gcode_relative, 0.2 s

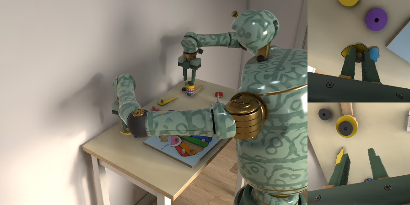R 552 -323 123, 0 -1 -100, -100 3 0, 35. L 615 153 74, 0 0 -100, -98 -20 0, 13. Base. Camera -79 1041 826, 46 -74 -49, -85 -52 -3

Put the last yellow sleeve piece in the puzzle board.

T2 G91 G1 X-29.1 Y-21.3 Z2.6 A0.0 B-0.2 C-15.6 S9.1
